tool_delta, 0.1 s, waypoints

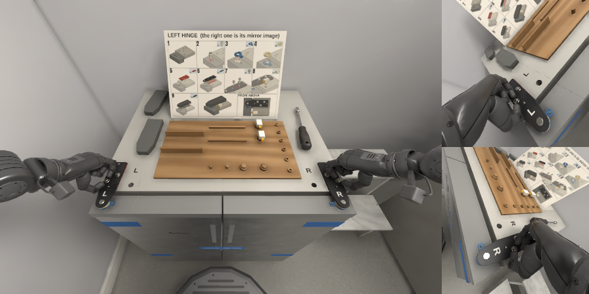R 342 459 265, -2 100 2, -65 -3 76, 6, tips 17 32 107, 18 62 108, 6 43 74, -10 40 66, -21 40 59. L -334 460 265, 2 100 3, -33 4 -94, 7, tips 17 -31 106, 18 -63 108, 6 -43 74, -10 -39 64, -22 -39 58. Base. Head 0 43. Camera 466, 0 76 65, 100 0 0

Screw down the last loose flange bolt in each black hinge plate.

R501501500499502459501t500500500i500500500m500500500r500500499l500499501 L499500499500499459501t500500500i500500500m500500500r500499501l500500500 B500500500
